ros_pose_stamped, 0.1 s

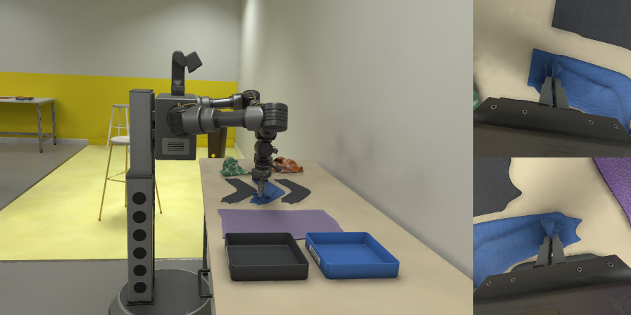R 424 -210 853, 0 0 -100, -59 -81 0, 4. L 487 60 854, 0 0 -100, 31 -95 0, 5. Base. Camera 57 -1819 1385, 15 96 -22, 99 -14 5
right_pose: {position: {x: 0.4242, y: -0.2098, z: 0.8528}, orientation: {x: -0.952, y: 0.307, z: 0.000, w: 0.000}}
right_gripper: {position: 0.0042}
left_pose: {position: {x: 0.4869, y: 0.0601, z: 0.8538}, orientation: {x: 0.988, y: 0.156, z: 0.000, w: 0.001}}
left_gripper: {position: 0.0046}
base: {forward: 0.0000, left: 0.0000, turn_left: 0.000}

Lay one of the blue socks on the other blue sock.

right_pose: {position: {x: 0.4248, y: -0.2108, z: 0.8482}, orientation: {x: -0.952, y: 0.307, z: 0.000, w: 0.000}}
right_gripper: {position: 0.0064}
left_pose: {position: {x: 0.4886, y: 0.0609, z: 0.8486}, orientation: {x: 0.988, y: 0.156, z: 0.000, w: 0.001}}
left_gripper: {position: 0.0064}
